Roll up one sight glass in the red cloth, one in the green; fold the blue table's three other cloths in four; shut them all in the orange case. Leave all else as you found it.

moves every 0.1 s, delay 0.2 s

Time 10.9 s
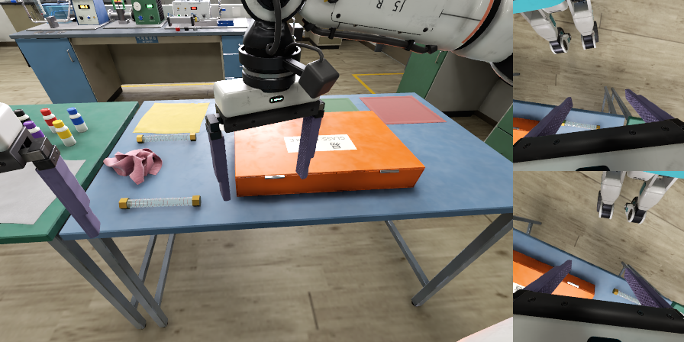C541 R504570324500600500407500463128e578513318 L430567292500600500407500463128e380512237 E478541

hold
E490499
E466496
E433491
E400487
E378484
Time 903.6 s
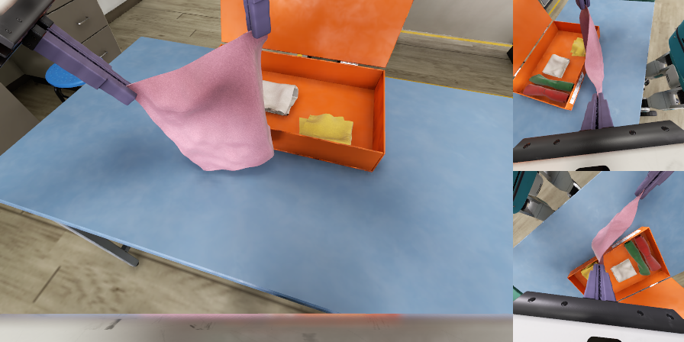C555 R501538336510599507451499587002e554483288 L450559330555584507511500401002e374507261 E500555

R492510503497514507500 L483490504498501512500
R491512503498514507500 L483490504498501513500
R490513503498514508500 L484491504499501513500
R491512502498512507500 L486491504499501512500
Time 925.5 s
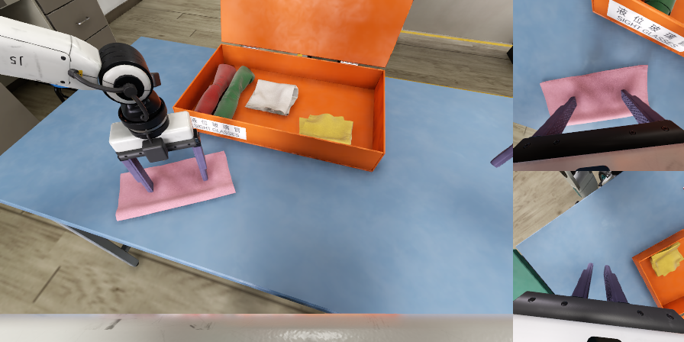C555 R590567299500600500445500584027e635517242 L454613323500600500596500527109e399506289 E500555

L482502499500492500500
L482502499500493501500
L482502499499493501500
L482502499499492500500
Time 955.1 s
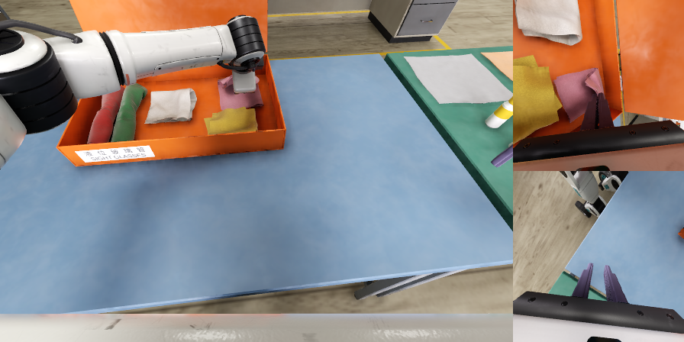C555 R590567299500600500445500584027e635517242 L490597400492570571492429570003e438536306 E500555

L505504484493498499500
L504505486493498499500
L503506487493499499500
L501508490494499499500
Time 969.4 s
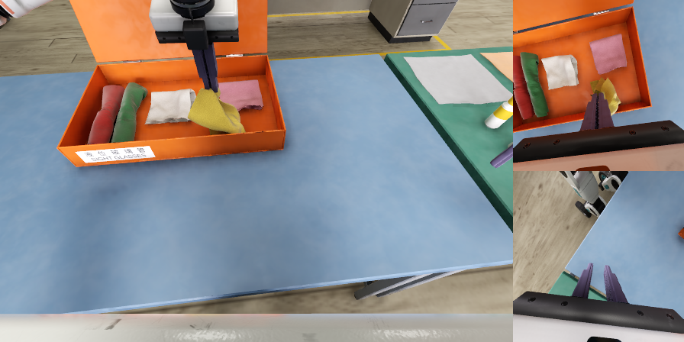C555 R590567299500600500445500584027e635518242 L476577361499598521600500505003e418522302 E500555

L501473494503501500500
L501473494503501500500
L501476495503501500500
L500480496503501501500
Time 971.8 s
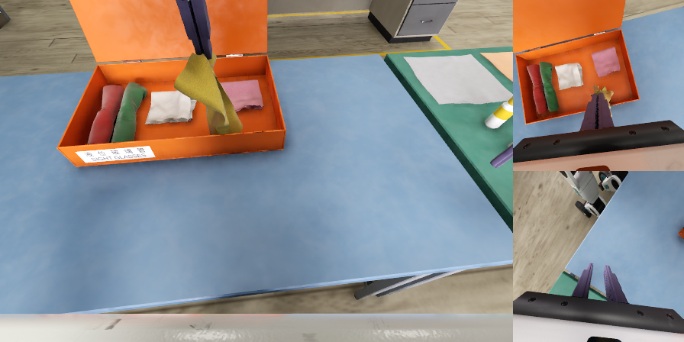C555 R590567299500600500445500584027e635518242 L477557357499595531600500502003e415511299 E500555

hold
hold
hold
hold
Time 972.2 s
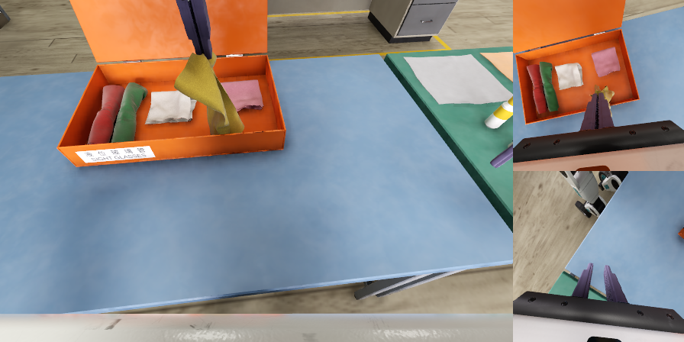C555 R590567299500600500445500584027e635518242 L477557357499595531600500502003e415511299 E500555

hold
hold
hold
hold
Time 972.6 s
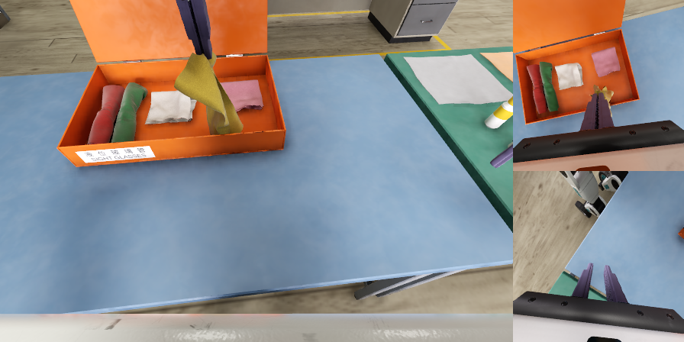C555 R590567299500600500445500584027e635518242 L477557357499595531600500502003e415511299 E500555

hold
hold
hold
hold
L499497500501500500500
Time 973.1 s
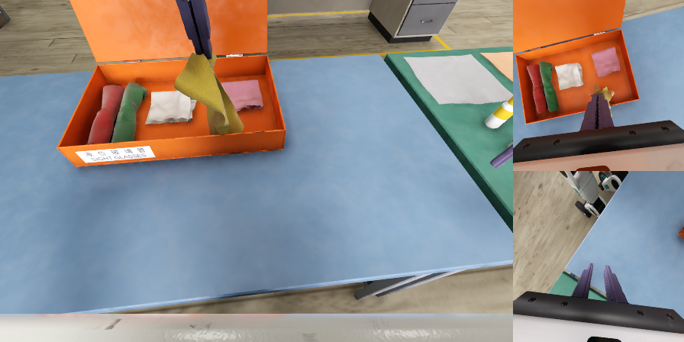C555 R590567299500600500445500584027e635518242 L477557357499595531600500502003e415511299 E500555

L499492499
L499485498502501500500
L499479498503501500500
L499473497503501500500
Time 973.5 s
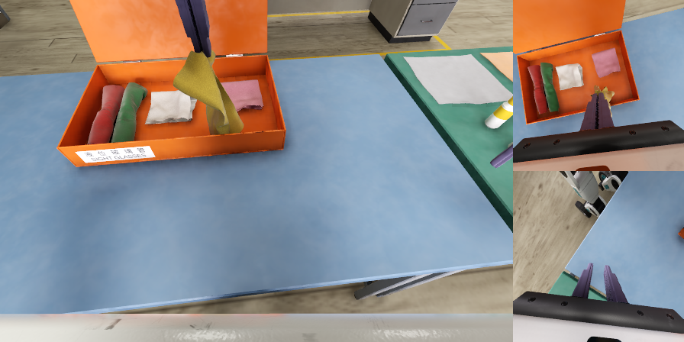C555 R590567299500600500445500584027e635518242 L477555357499595532600500503003e415511298 E500555

L499469497504501500500
L499467497504501500500
L498467497504501500500
L498467497504502500500
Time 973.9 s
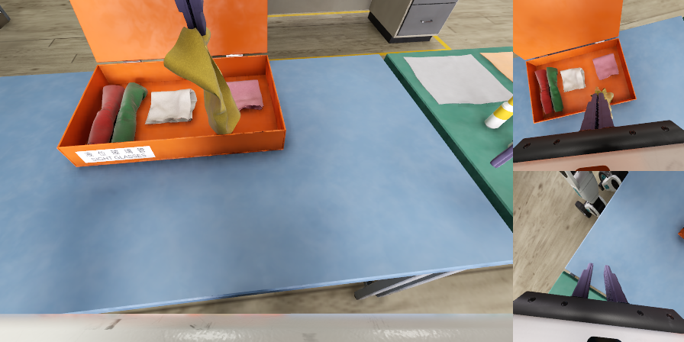C555 R590567299500600500445500584027e635518242 L476544356500593536600500501003e414506297 E500555

L499467497504502500500
L498468496504501500500
L498470494504501500500
L497475490503502500500
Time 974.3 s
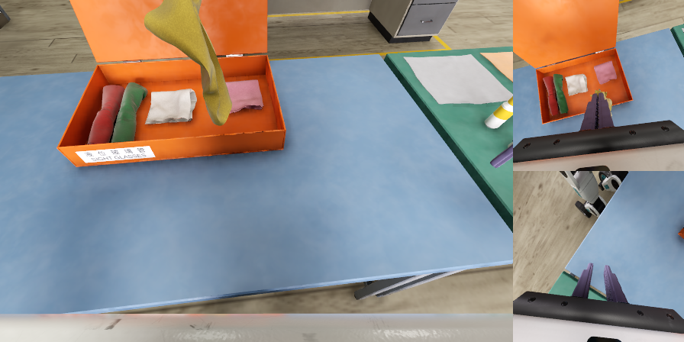C555 R590567299500600500445500584027e635518242 L475528354501590543600500498003e415498293 E500555

L495481484502502500500e492485488
L494487478500502500500e487484484
L493492473499502500500e484485482
L492496470498503500500e483488482
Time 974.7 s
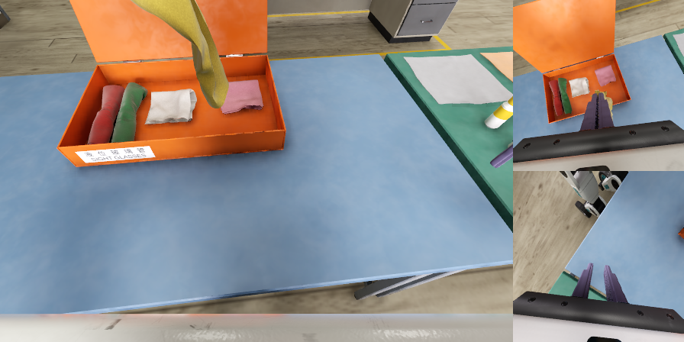C555 R590567299500600500445500584027e635518242 L474519350502589546600500496003e413494290 E500555

L492497468498503500500e483493485
L492498467498503500500e484495486
L492498468498503501500e485491483
L493498472498502501500e488492484
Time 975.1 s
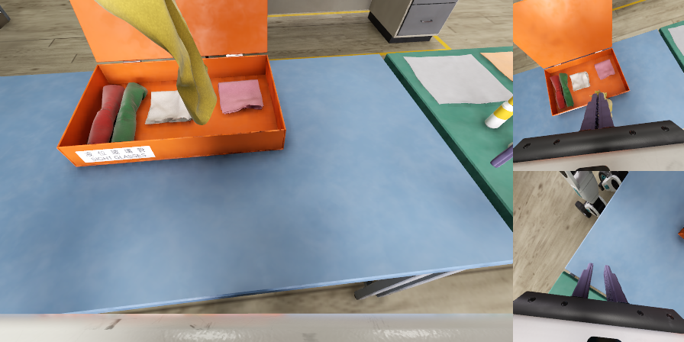C555 R590567299500600500445500584027e635518242 L471516337504589545600500492003e405489283 E500555

L495498477498502500500
L496499484
L497499490
L498499495499500500500
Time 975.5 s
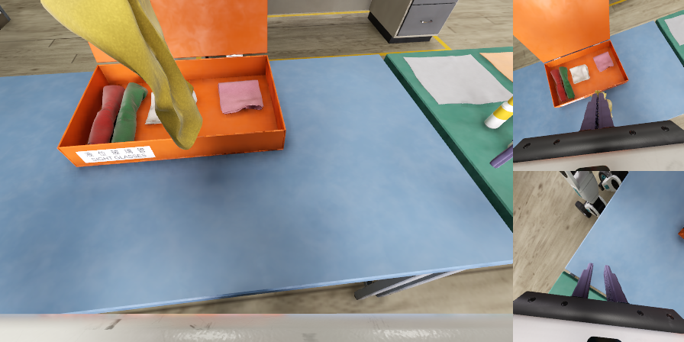C555 R590568299500600500445500584027e635518242 L468515325505590543599500489003e399486276 E500555

hold
hold
hold
hold
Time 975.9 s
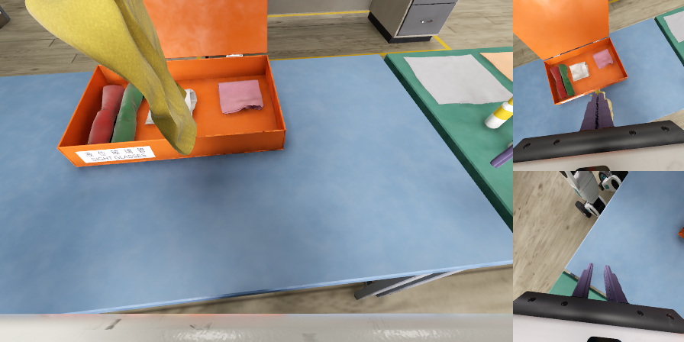C555 R590567299500600500445500584027e635518242 L467515322505591542599500488003e398486275 E500555

hold
B500500501
B500500510
B500500525
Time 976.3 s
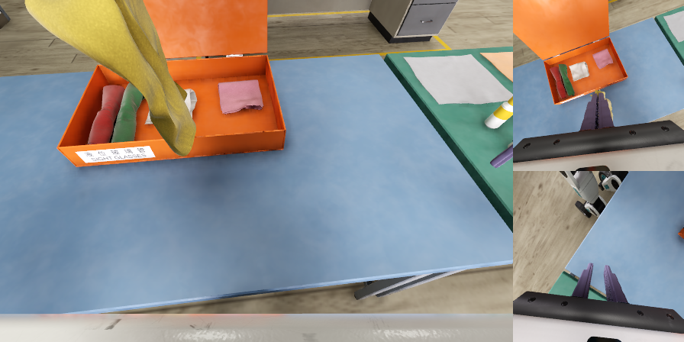C555 R590567299500600500445500584027e635518242 L467515322505591542599500488003e398486275 E500555

B500500542
R499500501 B500500555
R499500501 L499500500 B500500564
B500500568
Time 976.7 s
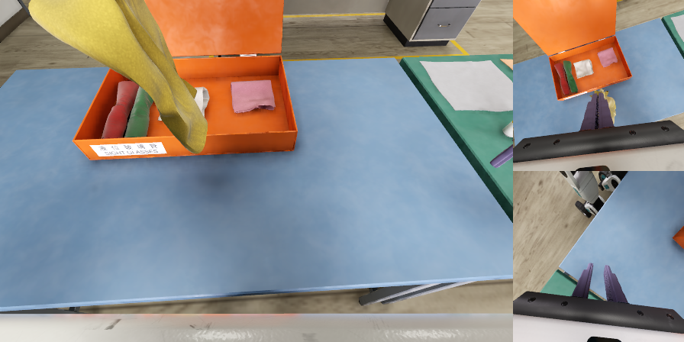C555 R590567299500600500445500584027e635518242 L467515322505591542599500488003e398486275 E500555

L499500499 B500500567
B500500562
B500500553
L501500500 B500500540
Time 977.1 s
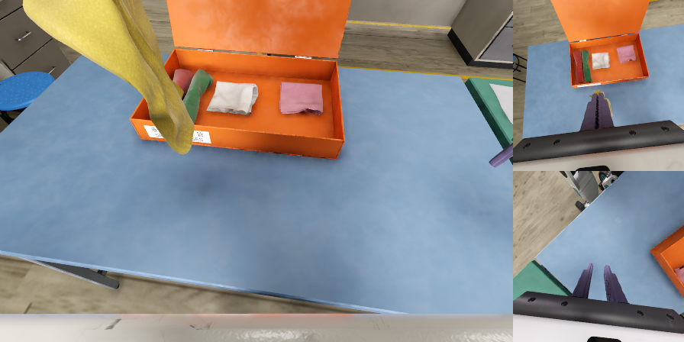C555 R590567299500600500445500584027e635517245 L467515322505591542599500488003e397487273 E500555

B500500525
R501500499
L502500501
hold
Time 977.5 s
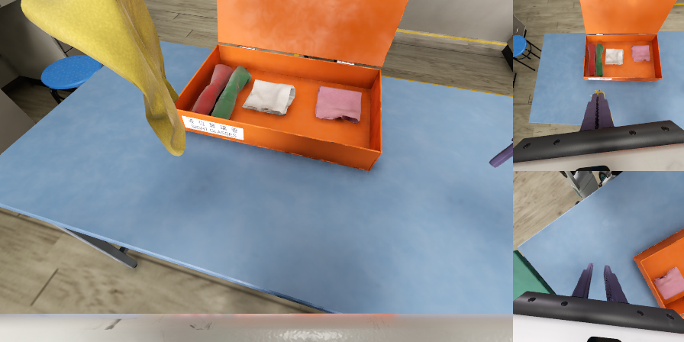C555 R590567299500600500445500584027e635517242 L467515322505591542599500488003e398487275 E500555

L500500500
hold
hold
hold
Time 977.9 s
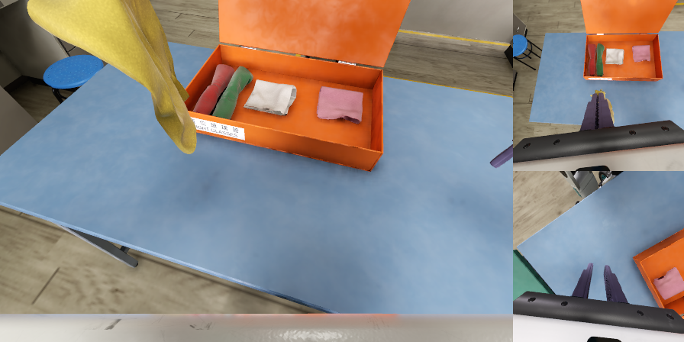C555 R590567299500600500445500584027e635518242 L467515322505591542599500488003e398486275 E500555

hold
hold
hold
hold
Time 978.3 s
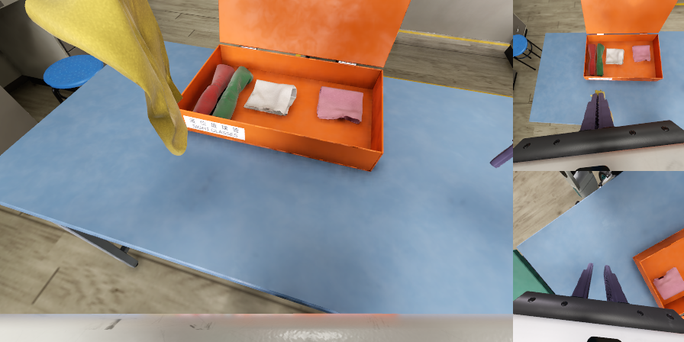C555 R590567299500600500445500584027e635518242 L467515322505591542599500488003e398486275 E500555

hold
hold
hold
hold
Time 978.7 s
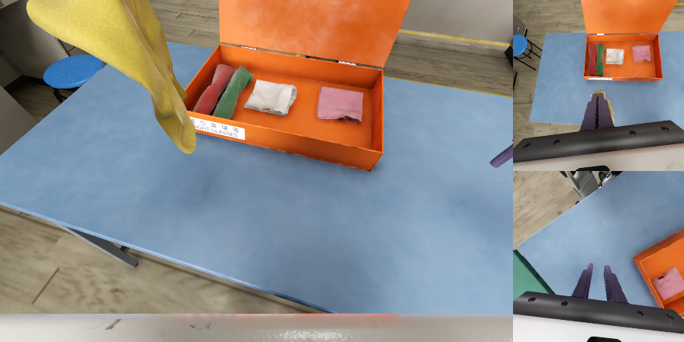C555 R590567299500600500445500584027e635518242 L467515322505591542599500488003e398486275 E500555

hold
hold
hold
hold
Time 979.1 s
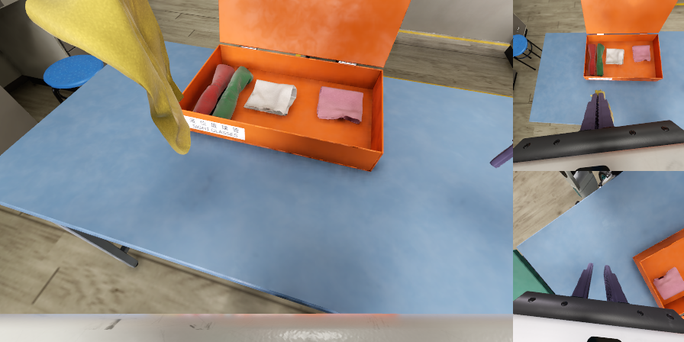C555 R590567299500600500445500584027e635518242 L467515322505591542599500488003e398486275 E500555

hold
hold
hold
hold
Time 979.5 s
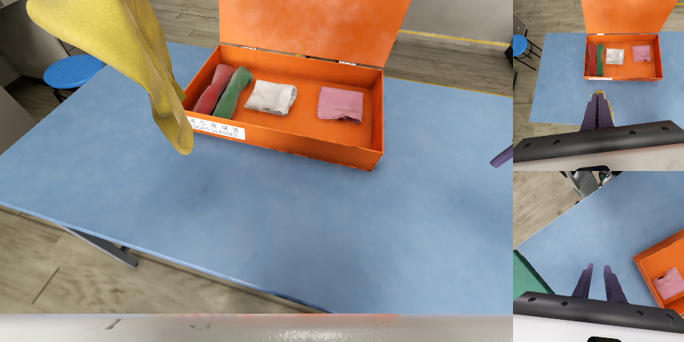C555 R590567299500600500445500584027e635518242 L467515322505591542599500488003e398486275 E500555

hold
hold
hold
R497500501499501501500
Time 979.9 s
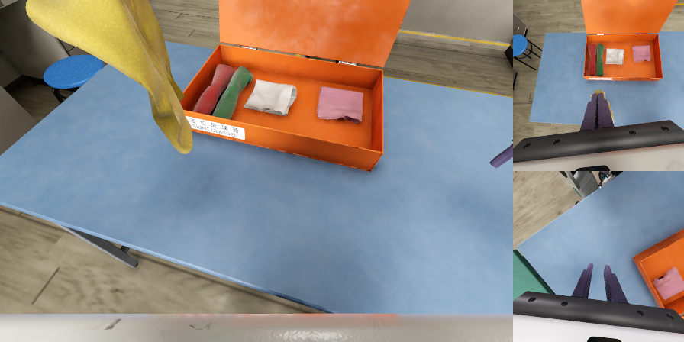C555 R590567299500600500445500584027e635518242 L467515322505591542599500488003e398486275 E500555

R493500502498502503500
R488501503497503506500
R483501505497504509500
R478500506495506511500
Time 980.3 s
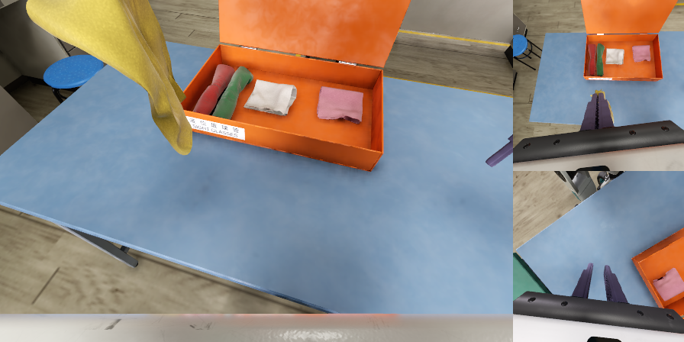C555 R588567300497600498447500585027e635517243 L467515322505591542599500488003e398486275 E500555

R474500507494507513500
R472500508494508514500
R473500508494508514500
R473500507494507514500
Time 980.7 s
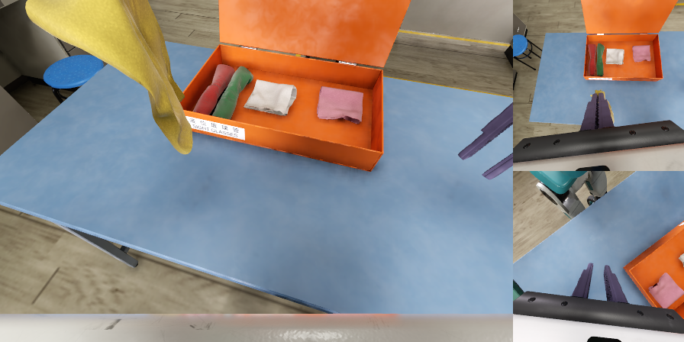C555 R578568302479597491455498589027e634515247 L467515322505591542599500488003e398486275 E500555

R473500508494507514500e498498506
R473499508495508514500e498500506
R472499508495508514500e499502505
R472500507496507515500e500504503
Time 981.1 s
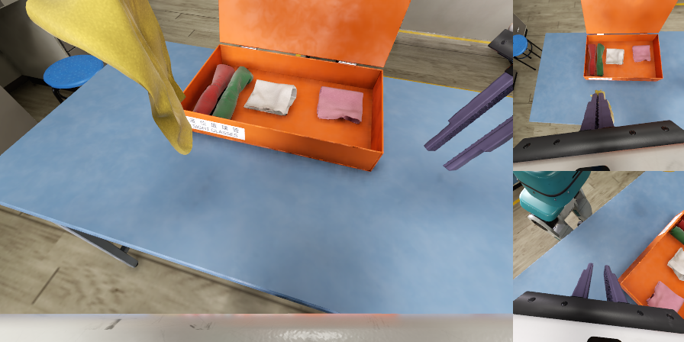C555 R566568306458590486466499594027e632514251 L467515322505591542599500488003e398486275 E500555

R471500507497507515500
R470500507498507515500
R469501507499507515503
R470501506499508515500
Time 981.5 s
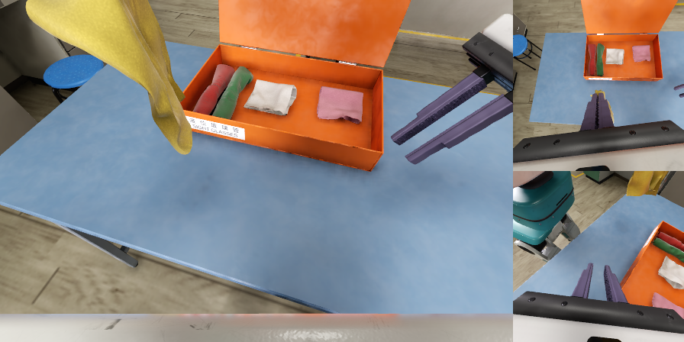C555 R553568309438578487477498597027e632515253 L467515322505591542599500488003e398486275 E500555

R470500506499508516500
R470499506500508516500
R470500507500508515500
R470500507500507515500
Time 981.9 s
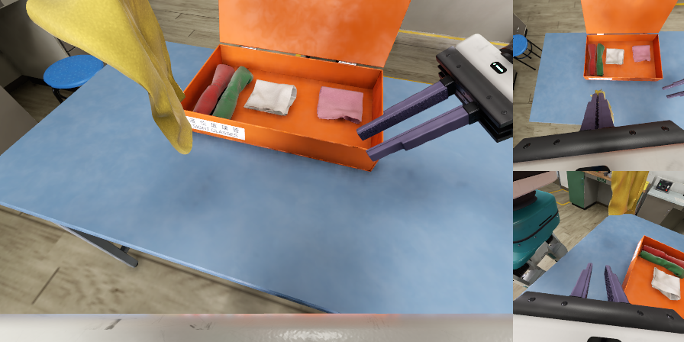C555 R540568312421561494489496599030e633520253 L467515322505591542599500488003e398486275 E500555

R471499507499507516500
R471499506499508516500e499507505
R471499507500508515500e499509506
R471499507500507515500e497515511
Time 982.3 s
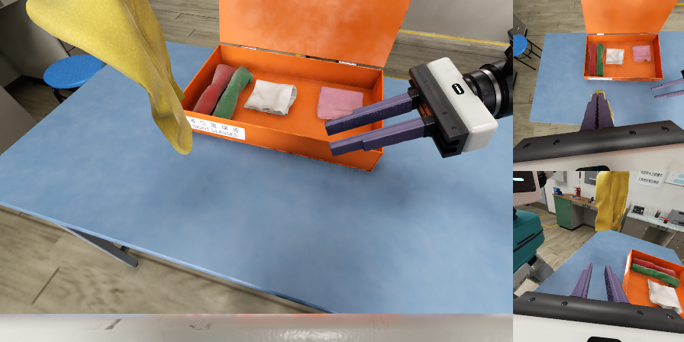C555 R527568315409541503501496600030e633524255 L467515322505591542599500488003e398486275 E500555

R473500507499507515500e497519511
R477500506499507513500e497519510
R481500505500506511500e496520507
R486499503500504508500
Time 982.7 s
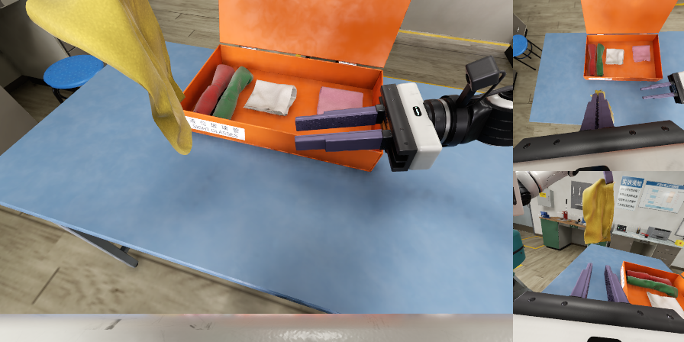C555 R513567318403519514514499599030e631531260 L467515322505591542599500488003e398486275 E500555

R492500502500503505500
R496500501
hold
hold
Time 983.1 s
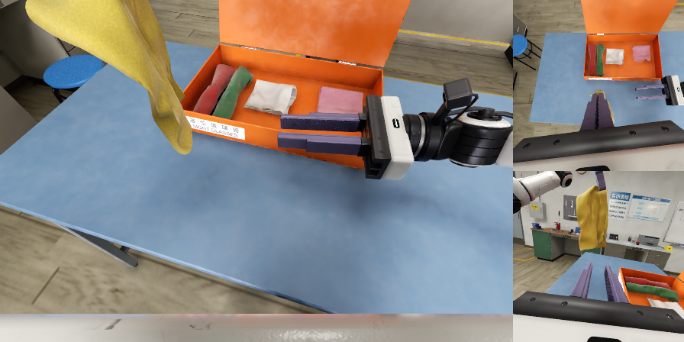C555 R509567320402511518518500598030e630536262 L467515322505591542599500488003e398486275 E500555

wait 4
L500500500500501500500
R499499500 L500500500500502500500
R497499501 L500500500500503500500
R496499501500499500500 L500500500500505500500
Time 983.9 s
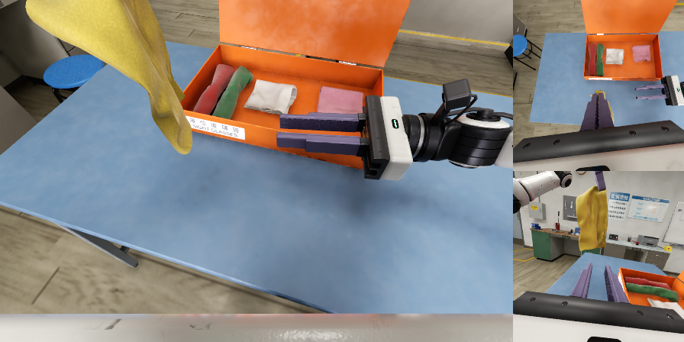C555 R509567319402511518518500598030e630537262 L467515322505591542599500488003e398486275 E500555

R495499501 L500501500500507500500
R494499501500499499497 L501501500500509500500
R493498501 L501501500500510500500
R493498502500500499500 L500501500500511500500
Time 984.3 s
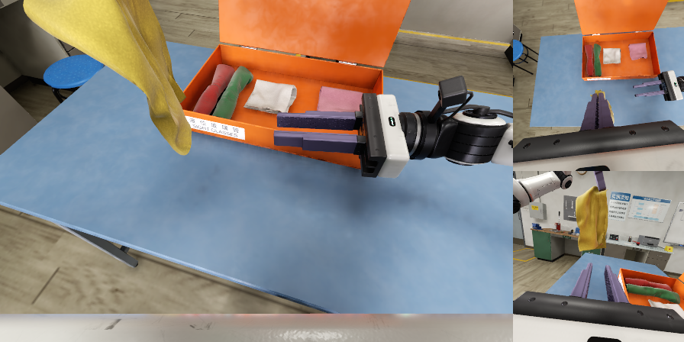C555 R507567320402511517517500598030e629536264 L467515322509591541598500479003e396488276 E500555

R492498501500499499500 L500501500500511500500
R492498501499499499496 L501500500500511500500
R493499502499499499500 L501501500500512500500
R493499501500499499500 L501501500500512500500
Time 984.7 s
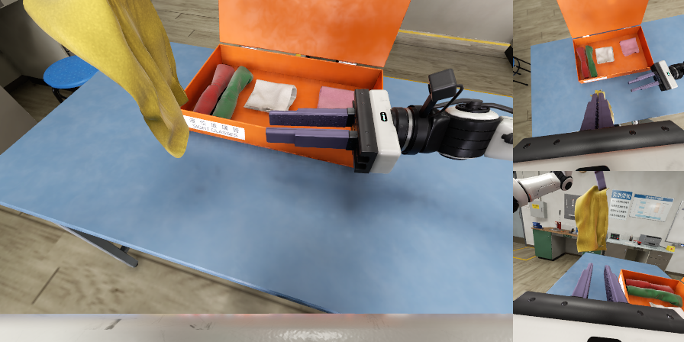C555 R504566320402512516516499599027e628536266 L467516322515591540594500465003e394491276 E500555

R492498501500500498500 L500501500500511500500
R492498502500500498500 L500501500500511500500
R492498501500499499500 L500501500500512500500
R493498502500499499500 L501501500500512500500
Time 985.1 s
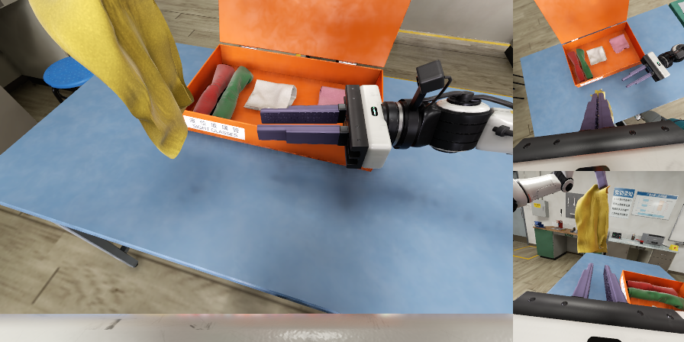C555 R501565321402515515516500599026e626534270 L468516322522591536585500447003e392495277 E500555

R493498502 L501500499500511500500
R492498501500499499497 L500500499500511500500
R492498501 L500501499500512500500
R493498502500499499500 L500501500500512500500
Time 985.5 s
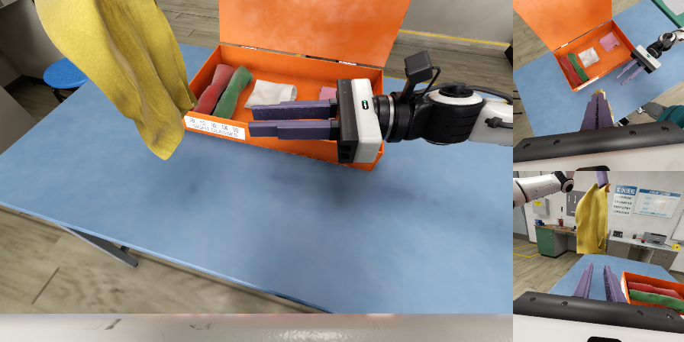C555 R498565322402516514514500599026e624533272 L468516322527591532576500435003e391497277 E500555

R493498502 L500501500500511500500
R493499502499499499500 L500501499500511500500
R492499501 L500501499500512500500
R492498501500500499500 L500501499500512500500
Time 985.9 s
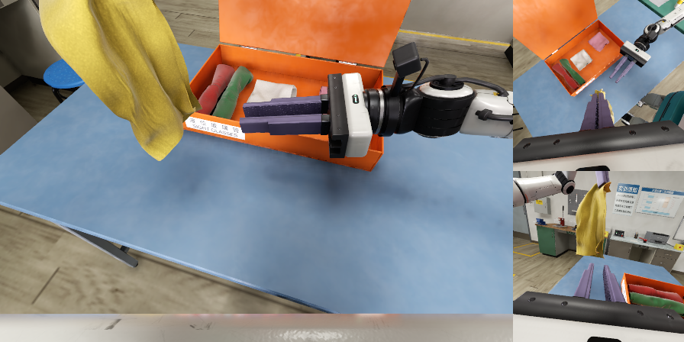C555 R494564323402518512513500599023e621531276 L468517322533591526562500421003e390500278 E500555

R493498502500500499500 L501501499500510500500e499502501
R494498501500499499500 L501501499500509500500
R495499501500499499500 L500501500500508500500
R496499501 L500501500499506500500
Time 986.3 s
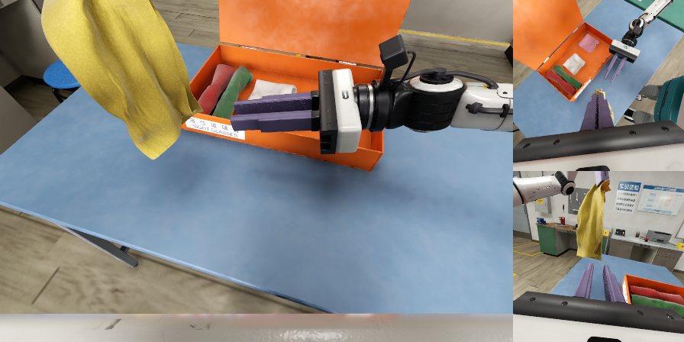C555 R491563323403519512512500599023e619530279 L468517321537591521548500412003e390501279 E500555

L500500499500504500500
R499499500 L500500499500503500500
hold
hold
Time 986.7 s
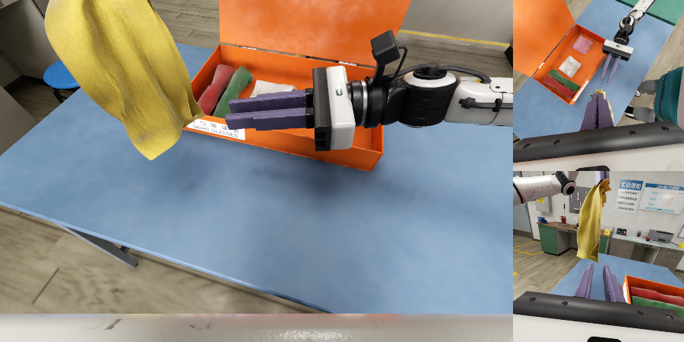C555 R489563324403520511511500599023e618529280 L468518321539591517540500409003e390502280 E500555

hold
hold
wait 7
R498500500
R495501500
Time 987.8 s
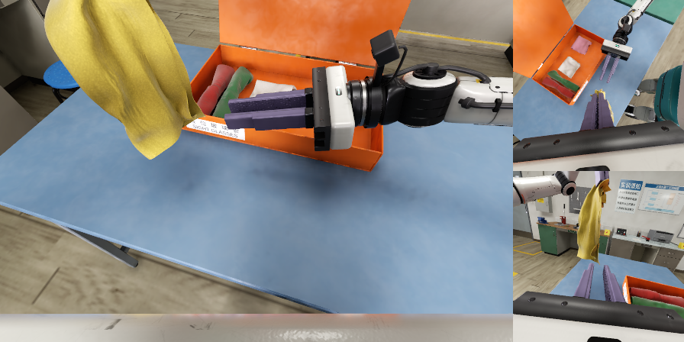C555 R489563323403520511511500599023e618529280 L468518321539591517540500408003e390502280 E500555

R493502501
R491502501
R490503501
R490503501
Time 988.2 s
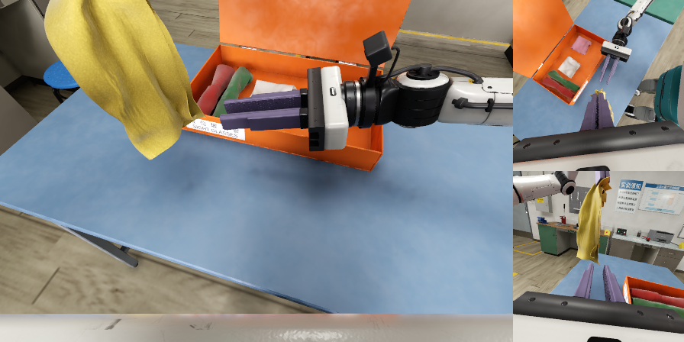C555 R486563324403520511511500599023e616530282 L468518321539591517540500408003e390502280 E500555

R490502501
R490502501
R490502501
R490503501
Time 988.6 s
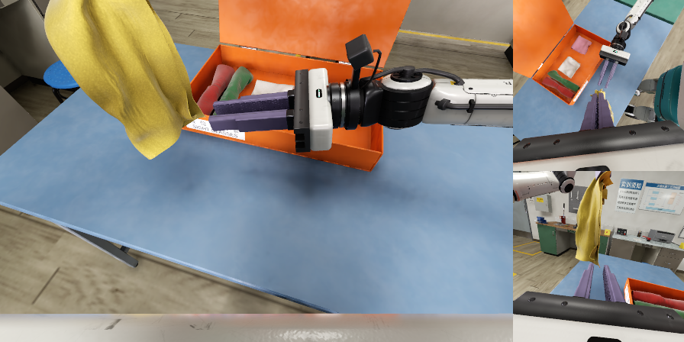C555 R483564324403520511511500599023e614531284 L468518321539591517540500408003e390502280 E500555

R490503501
R490502501
R490502501
R491502501
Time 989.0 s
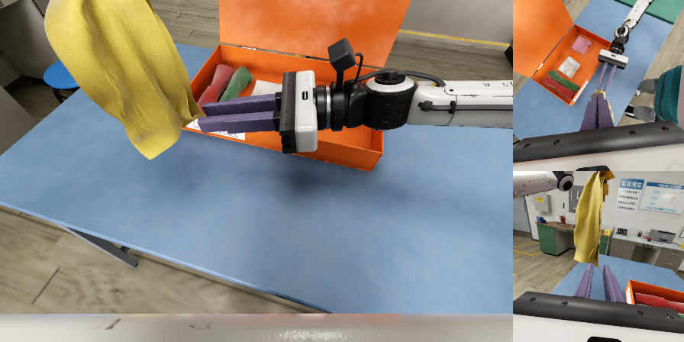C555 R477565325403520511511500599023e610533288 L468518321539591517540500408003e390502280 E500555

R493502501
R495501501
R497501500
R499500500
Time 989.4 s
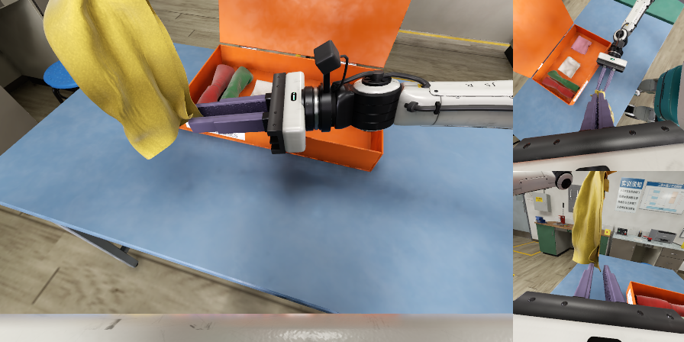C555 R474566325403520511511500599023e608534290 L468518321539591517540500408003e390502280 E500555

hold
hold
hold
hold
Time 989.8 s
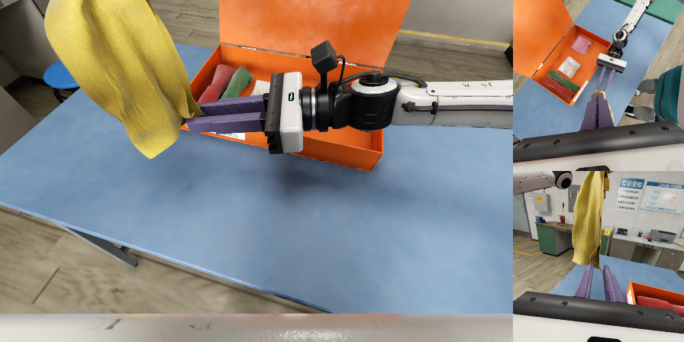C555 R474566325403520511511500599023e607534290 L468518321539591517540500408003e390502280 E500555

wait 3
R500500500500500499477
hold
R500500500500500500500
hold
hold
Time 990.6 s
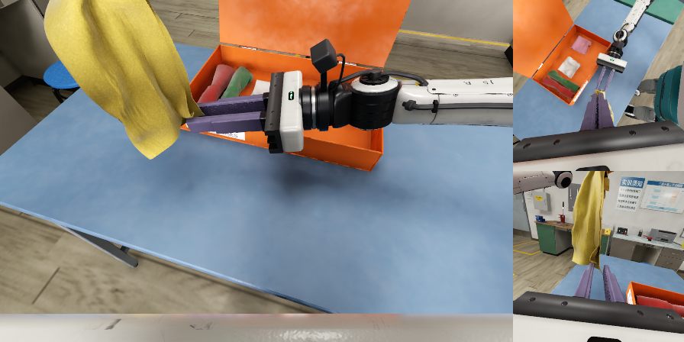C555 R474566325403521511511500599019e607533290 L468518321539591517540500408003e390502280 E500555

hold
hold
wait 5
R502498500500500499500 L498499499500501501500
R505495500500499497500 L496499497499502503500
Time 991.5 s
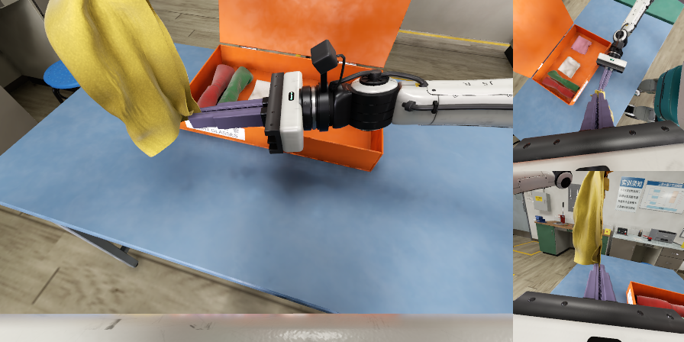C555 R474566325403520511511500599002e607534290 L468518321539591517540500408003e390502280 E500555

R509491500500498494500e500465498 L494499494498502505500
R512487500499498491500e497451496 L491500493498503506500
R515484500499497489500e495443492 L489500492498504507500e502490496
R517483500499497487500 L487501491497505508500e502487493
